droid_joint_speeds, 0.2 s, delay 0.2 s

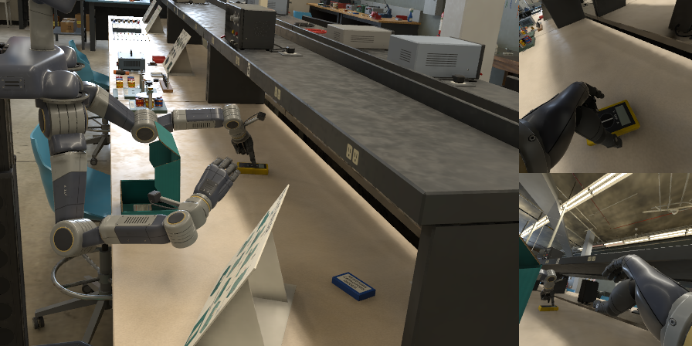R joints 76 27 -39 81 126 -81 -59, 467 -312 1091, 46 85 -25, 41 5 91, 52, tips 15 13 124, 21 80 125, 4 80 125, -12 81 121, -27 82 109. L joints 8 63 -27 34 -12 -71 96, 752 295 929, 37 -10 -92, -24 -97 1, 63, tips 15 6 124, 15 -100 125, 6 -43 74, -10 -41 66, -22 -39 60. Torso joints 606. Base. Camera 111 -1727 1623, 30 90 -33, 95 -29 7

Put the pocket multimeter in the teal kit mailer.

[0.00, 0.00, 0.00, 0.00, 0.00, 0.00, 0.00, 0.46, 0.000, 0.000, 0.000, 0.000, 0.000, 0.000, 0.000, 0.000, 0.000, 0.000, 0.000, 0.000, 0.000, 0.000, 0.000, -0.02, -0.06, -0.01, -0.11, -0.03, 0.16, 0.05, 0.69, 0.000, -0.024, 0.001, 0.000, 0.028, 0.004, 0.000, 0.000, 0.000, 0.000, 0.000, 0.000, 0.000, 0.000, 0.000, 0.000, 0.000, 0.000, 0.00]
